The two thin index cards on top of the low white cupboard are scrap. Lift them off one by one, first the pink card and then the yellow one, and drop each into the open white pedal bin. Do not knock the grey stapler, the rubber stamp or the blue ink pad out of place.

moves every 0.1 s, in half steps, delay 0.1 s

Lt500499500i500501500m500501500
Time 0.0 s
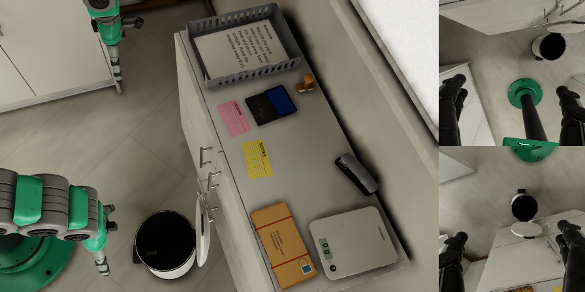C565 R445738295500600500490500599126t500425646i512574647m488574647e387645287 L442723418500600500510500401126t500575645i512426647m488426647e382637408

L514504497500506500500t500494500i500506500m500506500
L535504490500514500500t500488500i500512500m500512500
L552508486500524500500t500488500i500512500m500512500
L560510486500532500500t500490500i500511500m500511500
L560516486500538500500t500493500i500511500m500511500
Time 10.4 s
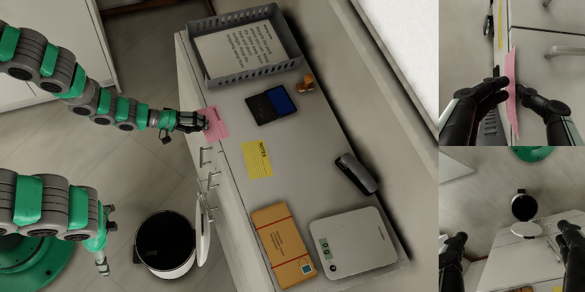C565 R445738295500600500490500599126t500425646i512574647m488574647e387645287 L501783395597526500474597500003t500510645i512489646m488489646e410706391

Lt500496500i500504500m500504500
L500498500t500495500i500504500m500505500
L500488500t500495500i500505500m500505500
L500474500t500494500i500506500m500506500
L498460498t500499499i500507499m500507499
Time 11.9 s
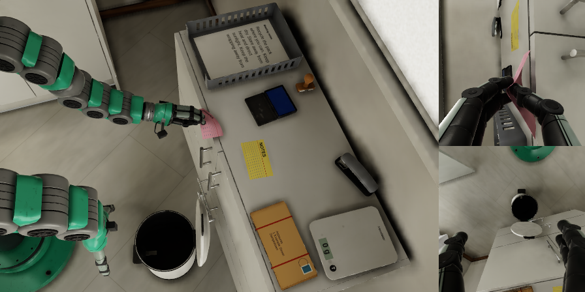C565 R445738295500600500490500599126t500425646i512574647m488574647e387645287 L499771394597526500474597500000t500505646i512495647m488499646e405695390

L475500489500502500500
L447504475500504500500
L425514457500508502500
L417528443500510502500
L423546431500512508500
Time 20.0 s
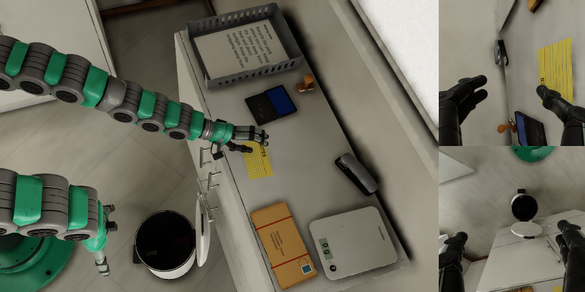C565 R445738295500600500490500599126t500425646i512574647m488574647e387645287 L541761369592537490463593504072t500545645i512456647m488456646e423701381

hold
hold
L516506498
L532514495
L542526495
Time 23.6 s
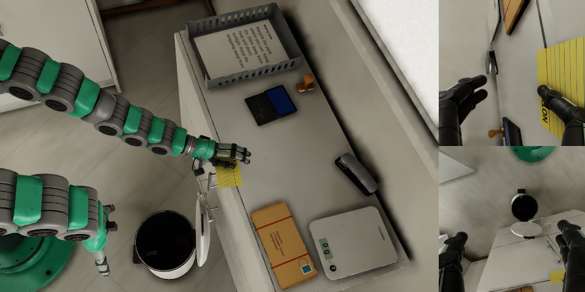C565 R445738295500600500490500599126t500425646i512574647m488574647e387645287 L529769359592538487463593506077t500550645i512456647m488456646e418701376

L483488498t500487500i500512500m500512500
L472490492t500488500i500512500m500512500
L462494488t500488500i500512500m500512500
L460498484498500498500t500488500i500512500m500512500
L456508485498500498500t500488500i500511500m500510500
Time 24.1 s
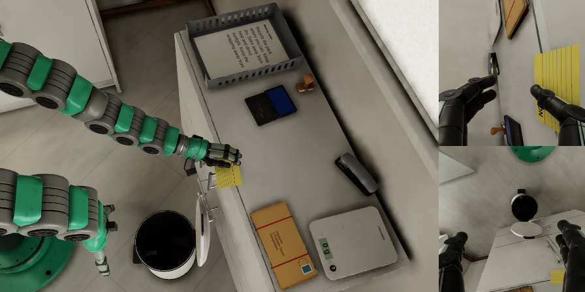C565 R445738295500600500490500599126t500425646i512574647m488574647e387645287 L522767358592537486464593506045t500534645i512471647m488471647e415697375

L456514485499500496500t500490500i500505500m500505500
L456516485501502494500t500495500i500504500m500504500
L458524485499502494500t500499500m500501500
L464526487498500492500t500496499i500506499m500505499
L474538492498500492500t500498500i500501500m500501500
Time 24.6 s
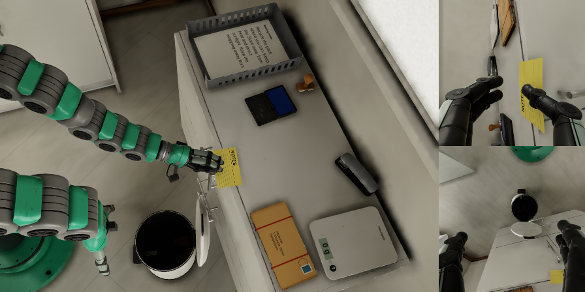C565 R445738295500600500490500599126t500425646i512574647m488574647e387645287 L511772354593533484468594505027t500523645i512480647m488479647e410697371

L483546496498500492500t500496499i500503499m500503499
L500544500498502492500t500500501i500498500m500499500
L511540504499502494500
L520526508
L525514509
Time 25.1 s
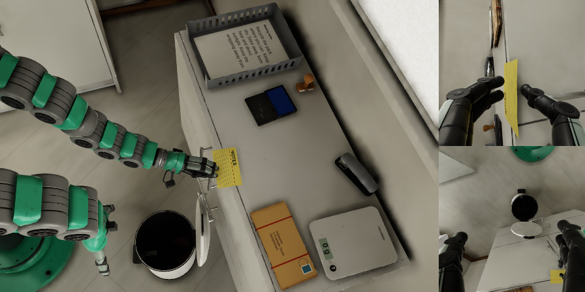C565 R445738295500600500490500599126t500425646i512574647m488574647e387645287 L510782354595527483473596504023t500521646i512481646m488481646e413709371

L523508509500500498500
L516506509
L509504504
hold
L500500500
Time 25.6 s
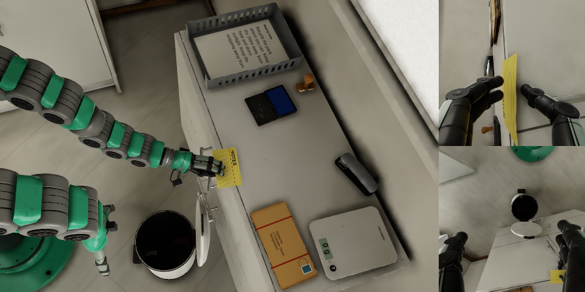C565 R445738295500600500490500599126t500425646i512574647m488574647e387645287 L514784356595526483474597504024t500521646i512480646m488481646e415711372

hold
Lt500496499i500502500m500502500
L500496500t500494499i500504500m500504500
L500494500t500494500
Lt500495500i500504500m500504500
Lt500496500i500504500m500504500
Lt500495500i500504500
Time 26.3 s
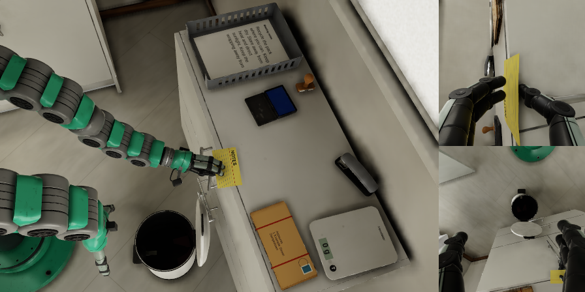C565 R445738295500600500490500599126t500425646i512574647m488574647e387645287 L514783356595526483474597504013t500514645i512484646m488485646e415711372

Lt500495500i500504500m500504500
Lt500495500i500505500m500504500
Lt500495500m500504500
Lt500495500i500505500m500504500
Lt500495500i500505500m500504500
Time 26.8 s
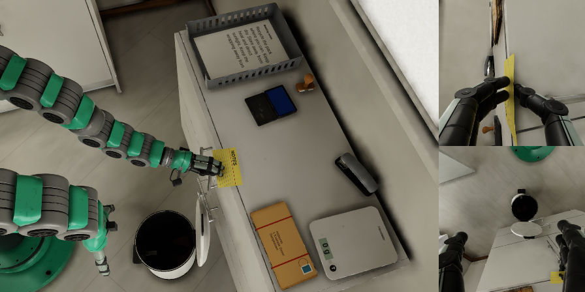C565 R445738295500600500490500599126t500425646i512574647m488574647e387645287 L514783356595526483474597504000t500507645i512490647m488490646e415711372

Lt500495500i500505500m500505500
L500498500i500506500m500505500
L500488500t500498499i500508499m500506499
L500474500i500509499m500508499
L498460498i500508498m500508499
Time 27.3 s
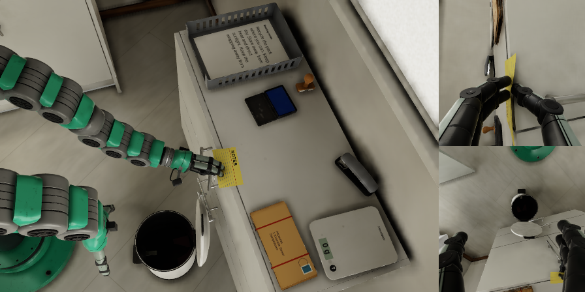C565 R445738295500600500490500599126t500425646i512574647m488574647e387645287 L514781356595526483474597504000t500507647i512493649m488492648e414709372

L495452497t500490496i500509496m500507497
L491456496t500476488i500518491m500515492
L489468496t500466478i500526484m500523485
L491486498t500464475i500529482m500525484
hold
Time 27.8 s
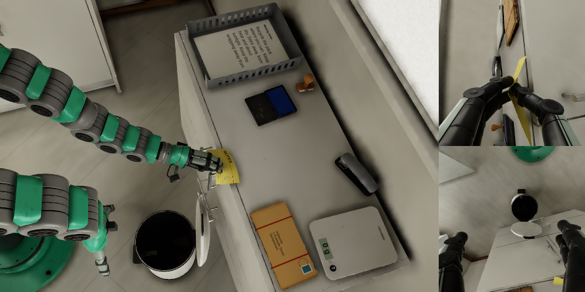C565 R445738295500600500490500599126t500425646i512574647m488574647e387645287 L512771355595526483474597504000t500505646i512495648m488498646e411700372

L500500500t500466476m500522487
Li500528483
hold
hold
hold
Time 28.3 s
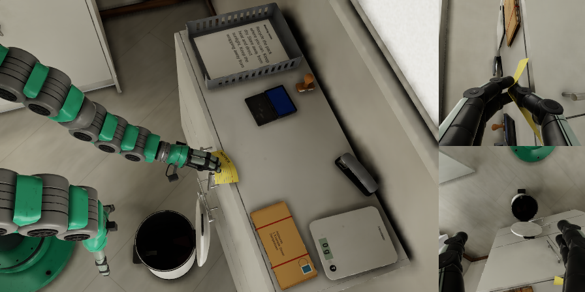C565 R445738295500600500490500599126t500425646i512574647m488574647e387645287 L512771355595526483474597504000t500505646i512496648m488499645e411700372

L475500491500502500500
L449504481500504500500
L426512470500506502500
L416522462500508502500
L414536454501510506500
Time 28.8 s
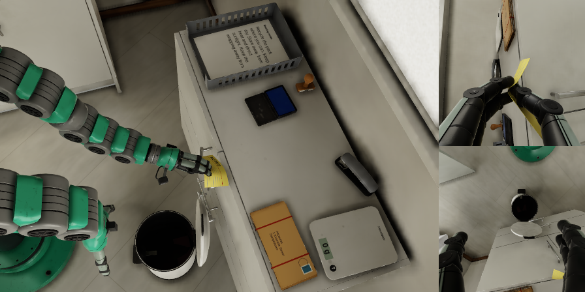C565 R445738295500600500490500599126t500425646i512574647m488574647e387645287 L500773351594527481473596505000t500504646i512496648m488499645e404698368

L420552454503510512500
L430566454505510513500
L437578457505508515500
L445586457504508520500
L454588459504508520500
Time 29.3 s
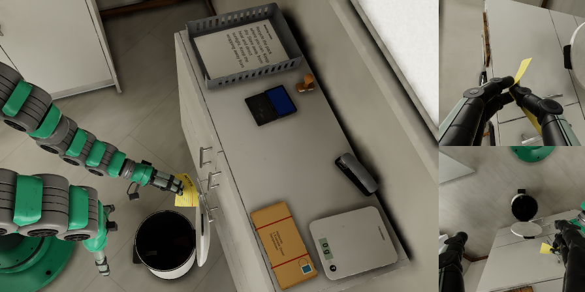C565 R445738295500600500490500599126t500425646i512574647m488574647e387645287 L481789339589537474464593511000t500504646i512496648m488499645e400703358

L461590462507508521500
L465592465507508521500
L472594467507508521500
L475600469507508523500
L477602472509506523500
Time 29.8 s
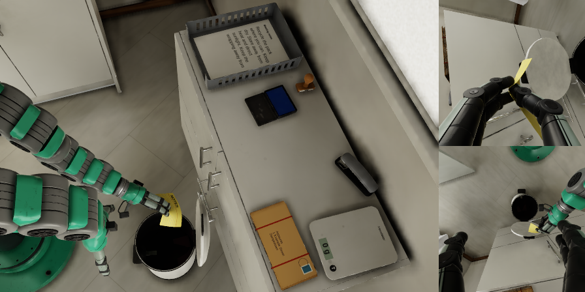C565 R445738295500600500490500599126t500425646i512574647m488574647e387645287 L471814330579554471449584518000t500504646i512496648m488499645e402716351

L482600473509506521500
L483604477509504523500
L487602478507504521500t500468477
L489604480507504521500
L490604484508504519500
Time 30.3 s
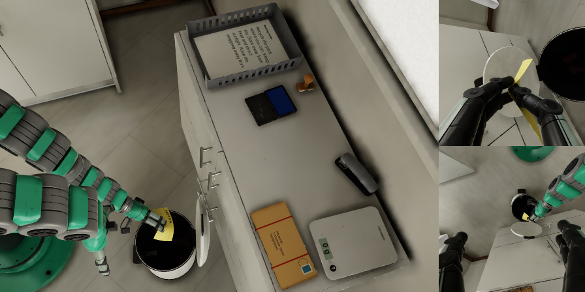C565 R445738295500600500490500599126t500425646i512574647m488574647e387645287 L467838324567569473437573526000t500504646i512496648m488498645e406729346

L495604485508504517500
L493606487505502515500
L497604488505502513500
L494606493505502513500
L497598497
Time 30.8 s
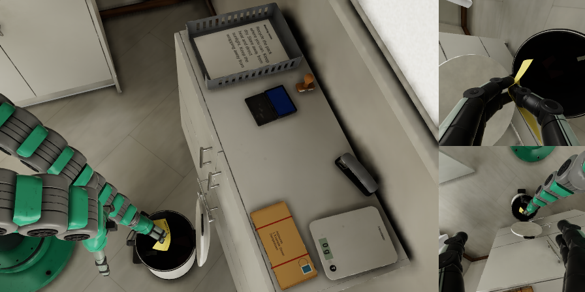C565 R445738295500600500490500599126t500425646i512574647m488574647e387645287 L465869319555580476427560533000t500503646i512496648m488498645e411755344

L498586498501502504500
L498572498
L500552498
L498530500500500498500
hold
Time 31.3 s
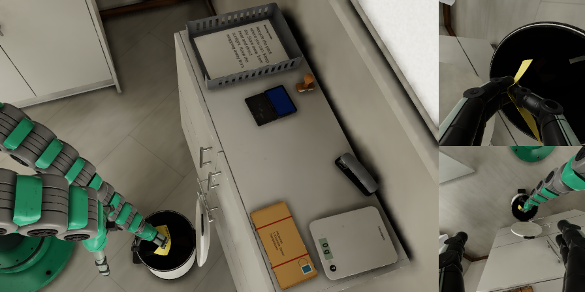C565 R445738295500600500490500599126t500425646i512574647m488574647e387645287 L465889319552582476425557534000t500503646i512496648m488498645e411772345

hold
hold
hold
hold
Lt500469478i500527483m500521487
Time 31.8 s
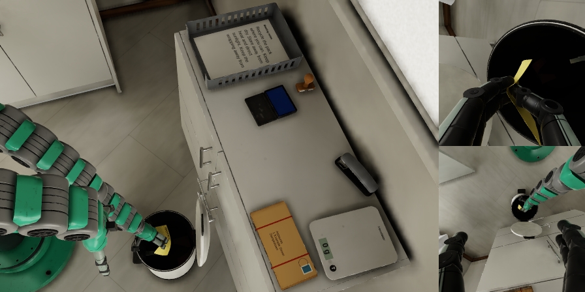C565 R445738295500600500490500599126t500425646i512574647m488574647e387645287 L465889319552582476425557534000t500503646i512496648m488498645e411772345

Lt500481487i500517490m500511493
Lt500502497i500498497m500494499
Lt500516500i500486499m500483501
Lt500519501i500484499m500481502
Lt500518501i500485500m500483502
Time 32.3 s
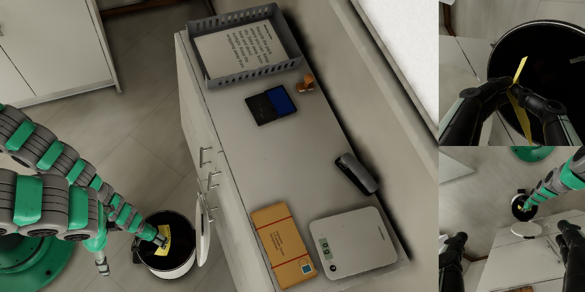C565 R445738295500600500490500599126t500425646i512574647m488574647e387645287 L465889319552582476425557534005t500511644i512489646m488489645e411772345

Lt500507501i500493500m500493501
Lt500501500i500498500m500499500
Li500501500
hold
Lt500499500
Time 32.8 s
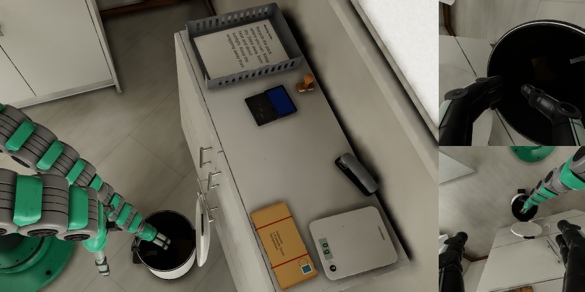C565 R445738295500600500490500599126t500425646i512574647m488574647e387645287 L465889319552582476425557534026t500522645i512479646m488479647e411772345

hold
hold
L502476498t500504500i500496500m500497500
L502448498t500510500i500490500m500491500
L502418498500500498500t500515500i500485500m500486500
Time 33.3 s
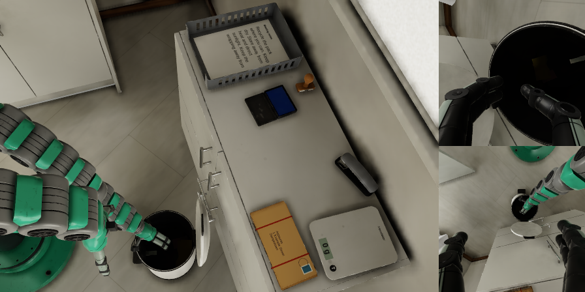C565 R445738295500600500490500599126t500425646i512574647m488574647e387645287 L465884319552582476426558534031t500525645i512477646m488477647e411766345

L502402498500500498500t500517500i500483500m500483500
L502392498499500494500
L503392497496500493500
L505390495495500489500
L505390493495500487500
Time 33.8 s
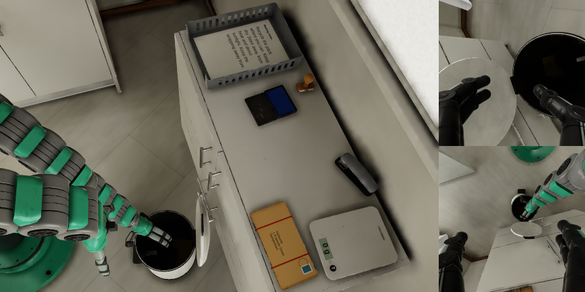C565 R445738295500600500490500599126t500425646i512574647m488574647e387645287 L465857318558577474430564532064t500541645i512460646m488460647e409742343

L503392493495500487500
L506394492493500487500
L506404490494500491500
L506414490496500493500
L505432493499502494500
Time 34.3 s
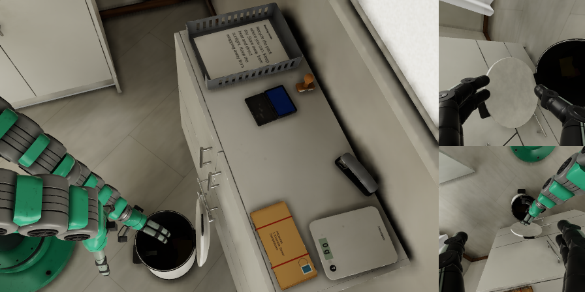C565 R445738295500600500490500599126t500425646i512574647m488574647e387645287 L466830316565570470437572529065t500542645i512460646m488460647e403721341

L502452498499500496500
L502472500
hold
hold
hold
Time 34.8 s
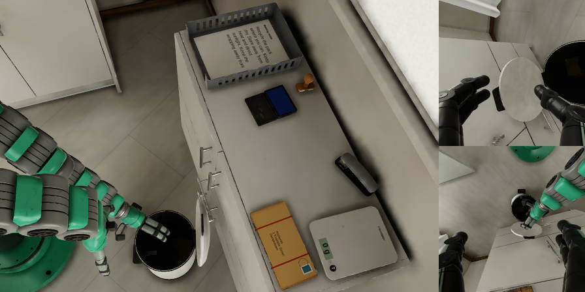C565 R445738295500600500490500599126t500425646i512574647m488574647e387645287 L467824315566568470438573529065t500542645i512460646m488460647e401716341

hold
hold
hold
hold
hold
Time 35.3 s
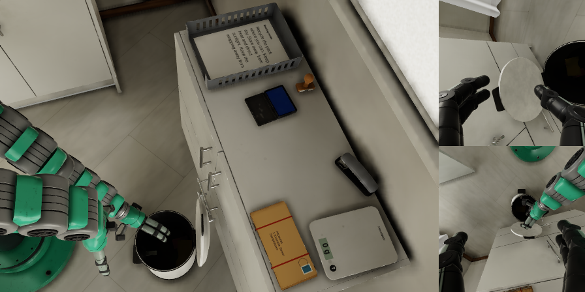C565 R445738295500600500490500599126t500425646i512574647m488574647e387645287 L467824315566568470438573529065t500542645i512460646m488460647e401716341

hold
hold
hold
hold
hold
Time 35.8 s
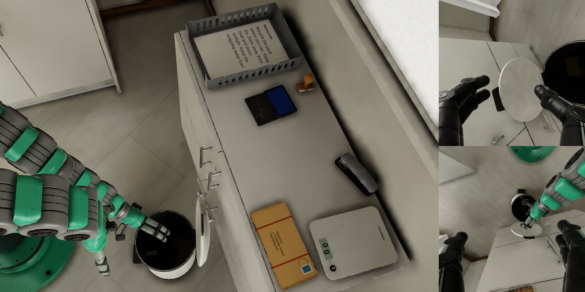C565 R445738295500600500490500599126t500425646i512574647m488574647e387645287 L467824315566568470438573529065t500542645i512460646m488460647e401716341

done
